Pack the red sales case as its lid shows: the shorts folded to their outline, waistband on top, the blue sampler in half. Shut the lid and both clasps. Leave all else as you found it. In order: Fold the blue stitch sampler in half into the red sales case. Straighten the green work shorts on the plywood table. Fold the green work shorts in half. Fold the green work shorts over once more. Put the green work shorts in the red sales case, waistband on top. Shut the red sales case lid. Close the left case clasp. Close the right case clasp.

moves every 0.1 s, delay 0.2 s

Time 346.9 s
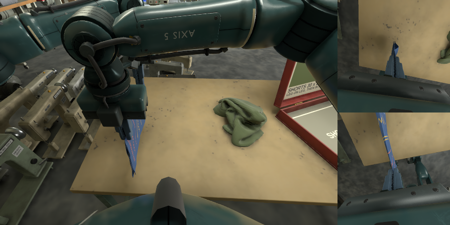C544 R479571306500600500600500498003e554512312 L480570361500600500600500498002e424526312 E500545

B499483500
B499481501
L500499500 B500479501
B500476500
R500500500 B500474500
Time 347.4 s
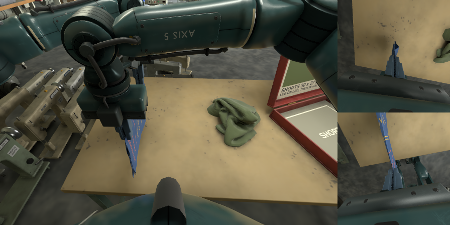C544 R479571306500600500600500498003e554512312 L480570361500600500600500498002e424526312 E500545

B500473500
B500472500
B499470500
B499468501
B499467501
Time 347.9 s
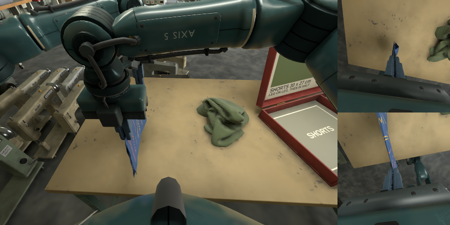C544 R479571306500600500600500498003e554513312 L480570361500600500600500498002e424526312 E500545

B500465500
B500464500
B500463500
B499463501
B499462501
